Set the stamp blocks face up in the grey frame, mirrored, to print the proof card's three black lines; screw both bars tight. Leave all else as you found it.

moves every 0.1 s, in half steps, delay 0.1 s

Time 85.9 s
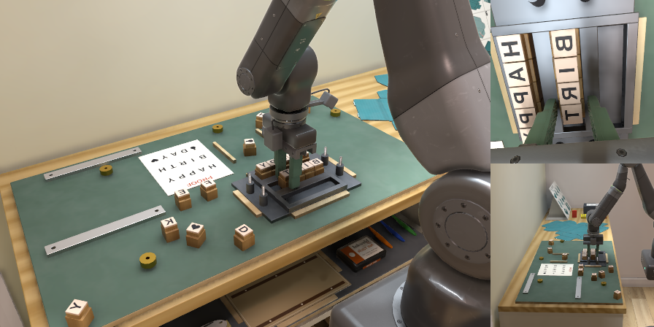C531 R517623435500600500550500414035e530483392

R500444513500504500500
R497442530500510500500
R493456556500524500500
R489474580500536500500
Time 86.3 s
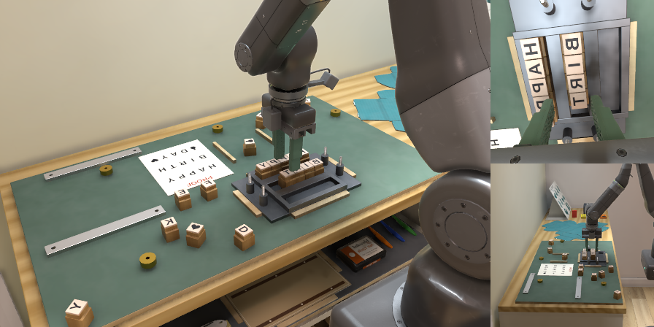C531 R516612438500600500547500412042e535479387

R487490595500542500500
R486496597500546500500
R485498600500548500500
R485500600500546500500
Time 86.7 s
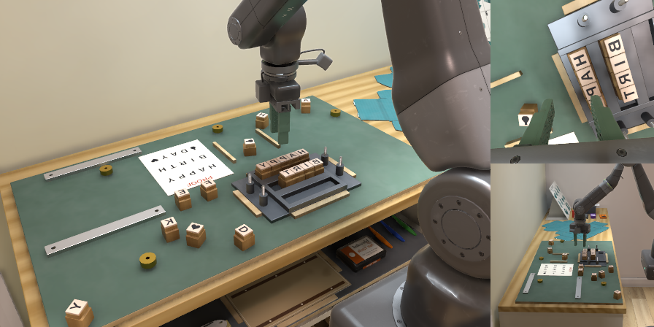C531 R514609458500600500518500402042e534484397

R487500599502546499500
R487498599502546499500
R484498598501546502500
R486502597501546502500
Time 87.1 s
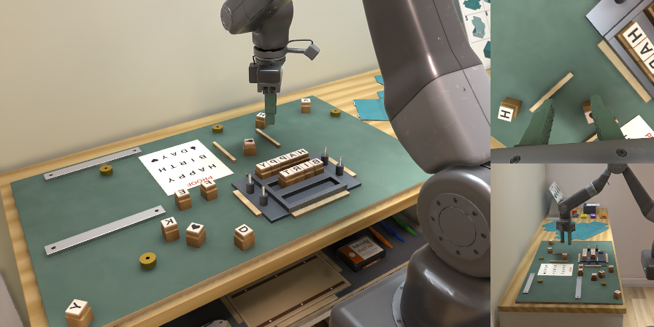C531 R511609480501600500483500401042e531493410

R488508592502542499500
R487514581502536499500
R492520557502522499500
R495522531503508501500
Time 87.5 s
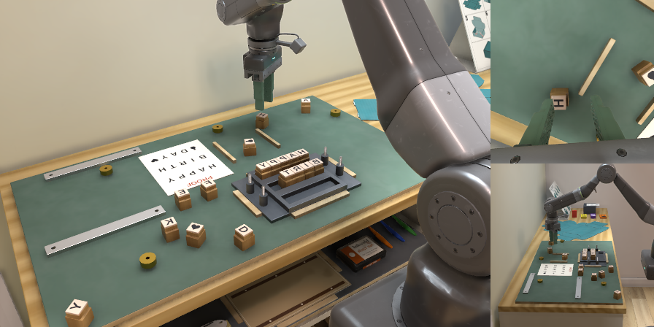C531 R508611501500600499453500412042e528506423

R497512512501502502500
hold
hold
hold
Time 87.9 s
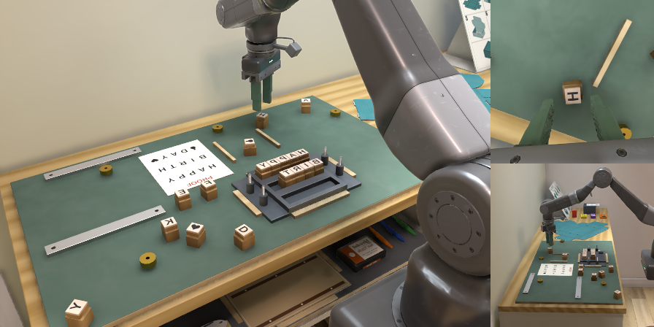C531 R507614505500600500449500414042e527511426

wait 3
R498498496
hold
R501498497
hold
R502500499
R501512497
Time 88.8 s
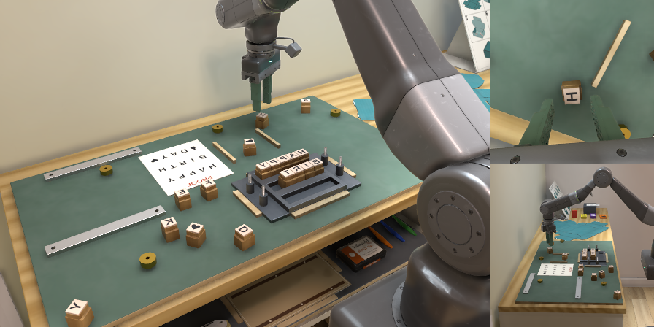C531 R507614505500600500449500414042e527510426

R501524497
R501534497500502500500
R502536499
R502532499
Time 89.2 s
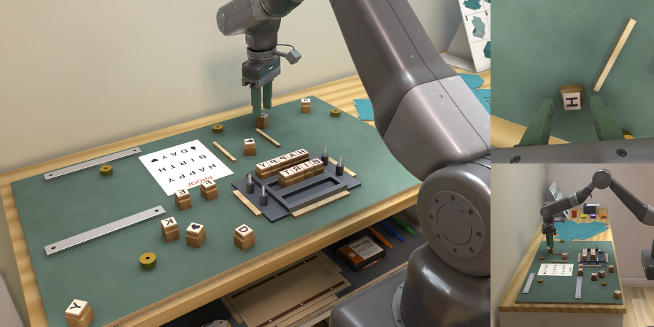C531 R507619505500600500449500414042e527513428

R501524497502500499460
R499514498502500499460
R499504498500500500460
hold
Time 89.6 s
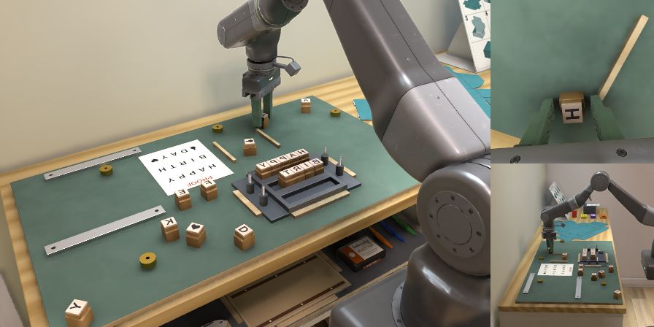C531 R507625505500600500448500414042e526515429

R501498497500500500464
hold
hold
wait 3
R502478499
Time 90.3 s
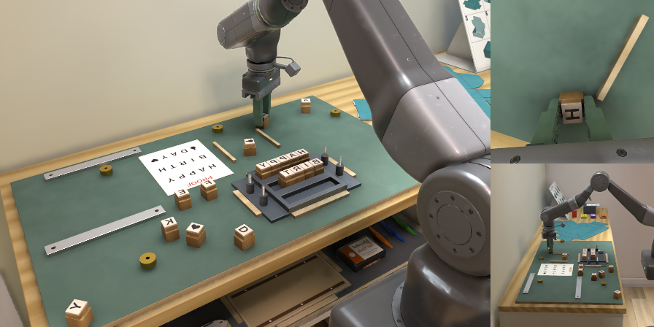C531 R507625505500600500448500414026e526515429

R501456497
R502436486500494500500
R502430471500486500500
R502440444500474500500
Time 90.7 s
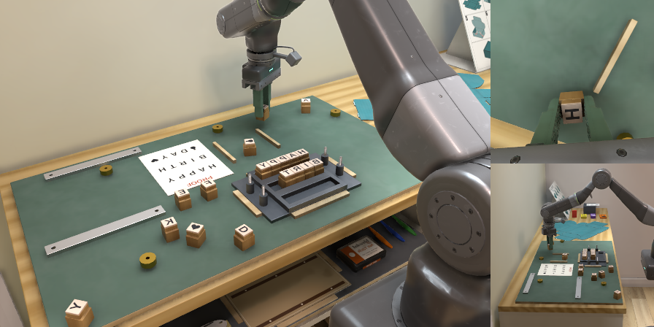C531 R508617504500600500450500413026e527511426

R505460418500464500500
R507478402500456500500
R508490395500454500500
R507498393498454501500
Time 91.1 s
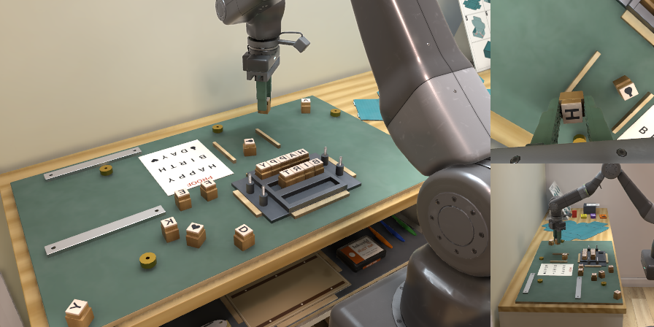C531 R508607488500600501474501404026e530497414

R509498392497454499500
R508498390499454498500
R506498391500454500500
R507500393500454500500
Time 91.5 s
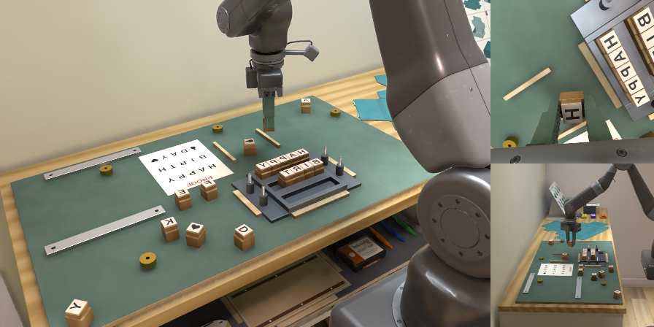C531 R509607465500600500509500400026e532486399

R507502393498456501500
R507506397498460501500
R507512408500466500500
R506520433500478500500
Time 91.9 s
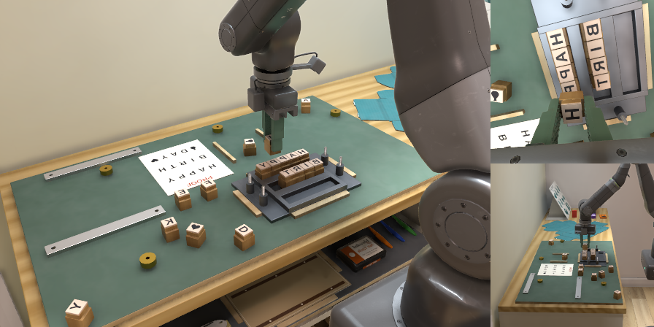C531 R510608442500600500541501409026e534479386

R504522461498490501500
R501514484
R500504496500500500500
hold
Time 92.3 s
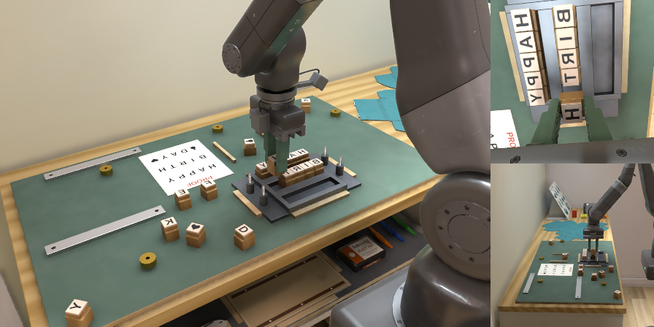C531 R511612432500600500551500414026e533478383

hold
R503514501
R503528501
R503530501
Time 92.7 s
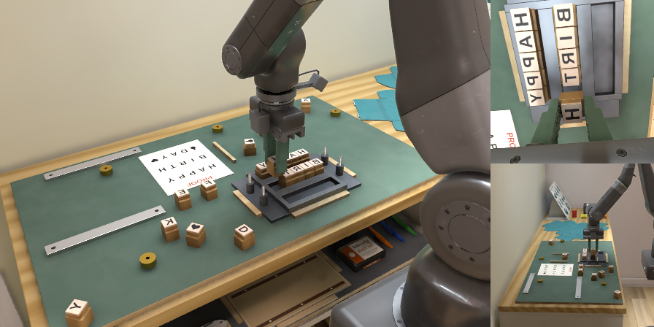C531 R511613432500600500550500414026e532478384

R502522499
R504518498
R504514498500498500500
R502512499
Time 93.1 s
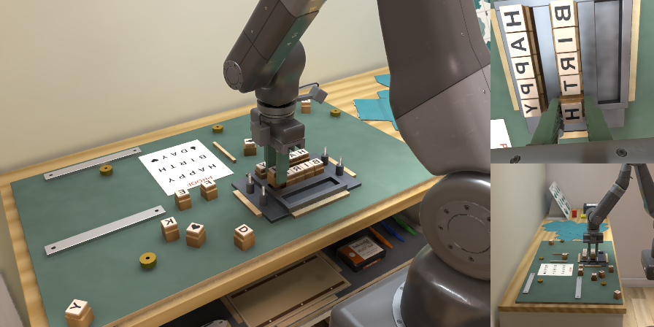C531 R511619432500600500550500414026e529481388

R502512499500500500500
R502512499
R502510499
R502506499
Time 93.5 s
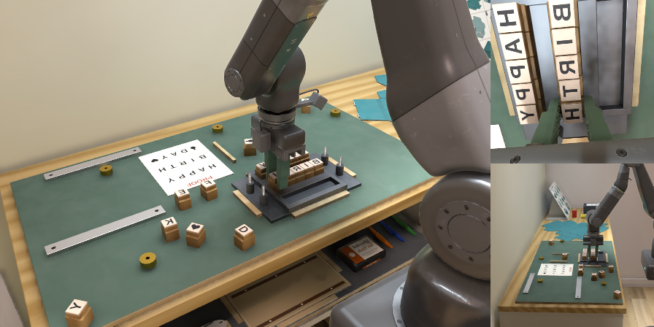C531 R511622432500600500551500414026e528483390

hold
hold
R500500500500500500510
R500500500500500500509
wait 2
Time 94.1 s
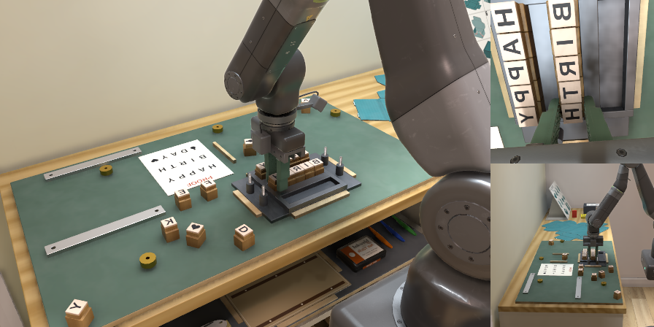C531 R511623432500600500551500414026e527483390

hold
hold
hold
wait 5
R504478498
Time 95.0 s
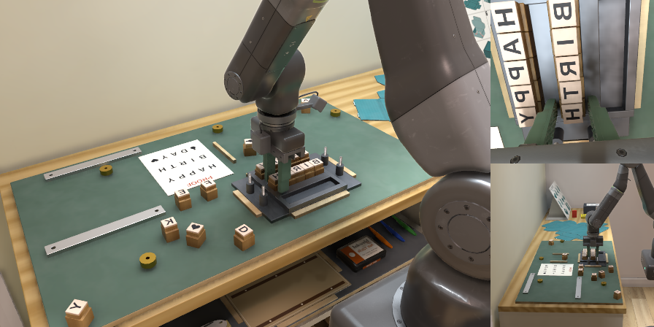C531 R511623432500600500551500414035e527483390

R503456501500498500507
R497442517500484500500
R488440539500466500500
R478456566500444500500
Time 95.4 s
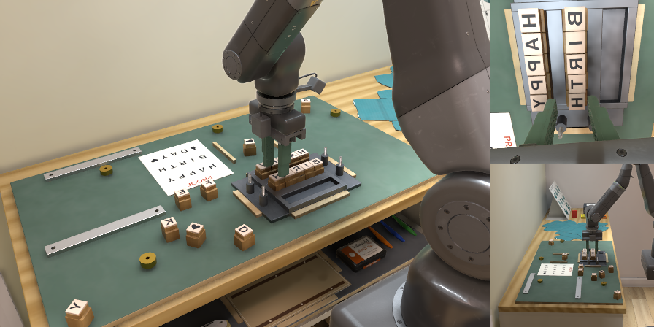C531 R511613435500600500558500419035e531480386

R472478586500426500500
R468494597500416500500
R467500598500414500500
R469506594500416500500
